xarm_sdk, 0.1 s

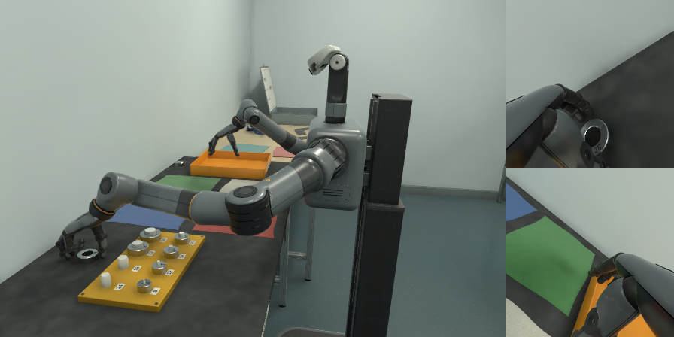R 503 -348 127, 0 0 -100, 100 0 0, 96, tips 17 -13 122, 29 106 123, 6 107 125, -18 107 121. L 687 401 19, 1 0 -100, -98 -20 -1, 68, tips 17 -5 124, 27 -89 125, 6 -89 125, -13 -40 67. Base. Camera 91 1200 523, 17 -94 -28, -98 -18 2
right.set_servo_cartesian([503.0, -348.3, 126.8, -180.0, 0.0, 90.0])
right.set_gripper_position(850)
right.move_thumb(16.9, -12.7, 121.9)
right.move_index(29.1, 105.9, 123.5)
right.move_middle(5.6, 107.0, 124.6)
right.move_ring(-18.0, 106.8, 121.1)
left.set_servo_cartesian([686.7, 401.2, 19.2, -179.3, -0.2, -78.7])
left.set_gripper_position(603)
left.move_thumb(17.0, -4.6, 123.7)
left.move_index(27.4, -88.9, 124.8)
left.move_middle(5.6, -89.3, 124.7)
left.move_ring(-13.1, -40.3, 67.1)
base.move(0.0, 0.0, 0.0)

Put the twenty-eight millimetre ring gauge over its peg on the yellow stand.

right.set_servo_cartesian([503.1, -348.3, 126.7, -180.0, 0.0, 90.0])
left.set_servo_cartesian([686.8, 401.2, 19.4, -179.3, -0.2, -78.7])
left.set_gripper_position(531)
left.move_thumb(17.0, -8.6, 123.7)
left.move_index(27.4, -84.8, 124.8)
left.move_middle(5.6, -84.1, 124.7)
left.move_ring(-13.1, -40.2, 66.8)
